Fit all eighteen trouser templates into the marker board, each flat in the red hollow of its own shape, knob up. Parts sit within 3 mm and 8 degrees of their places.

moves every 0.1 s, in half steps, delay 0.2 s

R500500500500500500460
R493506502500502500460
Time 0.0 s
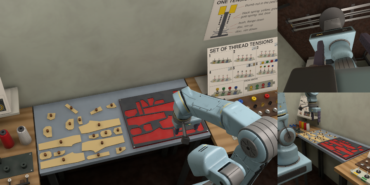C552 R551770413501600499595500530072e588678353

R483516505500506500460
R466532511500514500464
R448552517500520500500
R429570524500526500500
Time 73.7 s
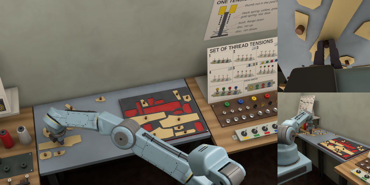C552 R426837436501600500426501567011e501767409

hold
R500482500
R503462500
R512454504
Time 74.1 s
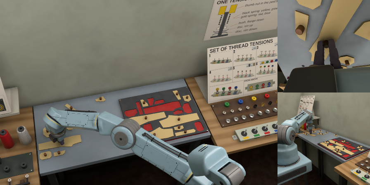C552 R426836436501600500426501567010e501767409

R527460511
R551472523
R576484533e567428557
R597492543e584428565
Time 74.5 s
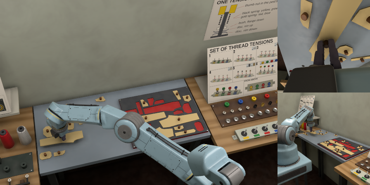C552 R432828438501600500426500567010e507755414

R610496548
R616498551
R618502552
R618500552
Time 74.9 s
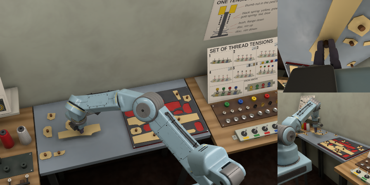C552 R454826448500600500426500567010e525740427

R616500551
R619500550
R621500551e590472529
R618500552e589478526
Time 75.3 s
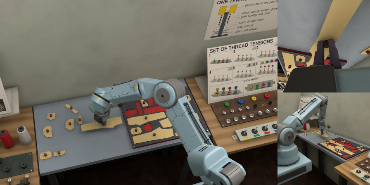C552 R480827460500600500426500567010e544731435

R618500552e588480522
R615500549
R618500552
R618500552
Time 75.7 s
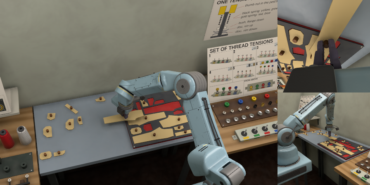C552 R506827471500600499426500567010e563726440

R619500550
R615504549
R612506550
R594510540
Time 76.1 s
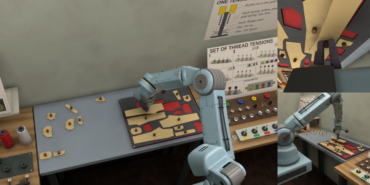C552 R531827482500600499426501567010e580724442

R573512531
R548512521
R527510511
R509504505
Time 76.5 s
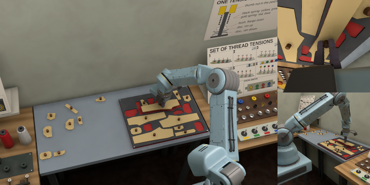C552 R547829489500600499426501567010e590726443

hold
hold
hold
R500510500500498500500
R500518500
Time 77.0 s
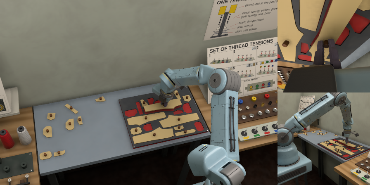C552 R549830490500600499426501567010e591727443

R498518499
R498514499e503512505
R500512500
R502510501
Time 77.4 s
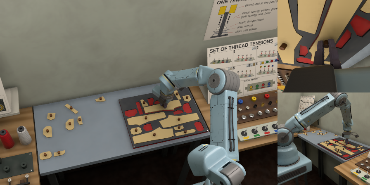C552 R548833490500600499425501566010e591729445

R499506502
hold
hold
R500500500500500500510
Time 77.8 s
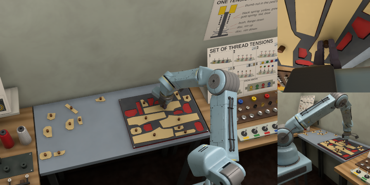C552 R548835490500600499425501567010e591730445

R500500500500500500506
hold
hold
R500498500
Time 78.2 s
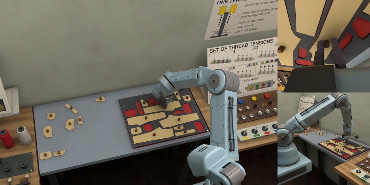C552 R548835490500600499425501567017e591730445

R501484498
R501470496
R492472491
R474484484500502500505
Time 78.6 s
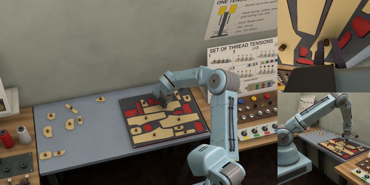C552 R549831490500600499425501567016e591728444

R447490473500504500500
R423492458500504500500
R402496446500506500500
R387500439500508500500
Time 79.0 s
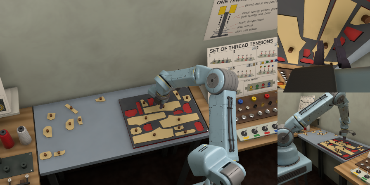C552 R538829484500600499427500568022e585725442

R384500437500508500500
R381500434500506500500e418502487
R381500434500506500500e417506484
R384500437500508500500e415508480
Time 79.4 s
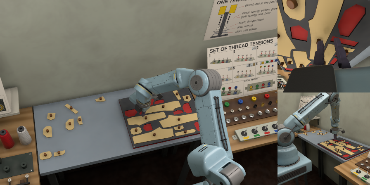C552 R513829470500600499431501572022e567724439

R382500435500508500500e414512476
R382500435500508500500e413516473
R382500435500508500500e415520472
R382498435500506500500
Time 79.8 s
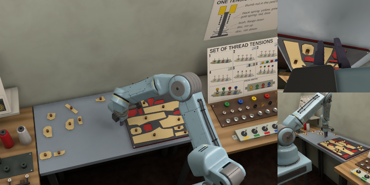C552 R488829456501600500435501576022e548726434

R384500437500506500500
R382500435500508500500
R384500434502508501500
R384500434502506501500
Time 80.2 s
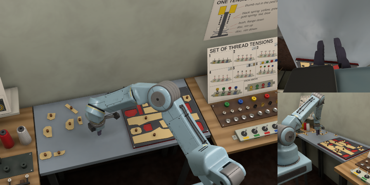C552 R462829441501600500440501580022e529733426

R384504437500506500500
R390508439500508500500
R405512446500506500500
R428514459500504500500
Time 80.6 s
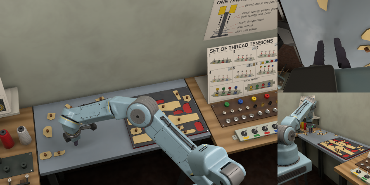C552 R437829427501600500444501583022e510744413

R453512475
R476508488500502503500
R491504498
hold
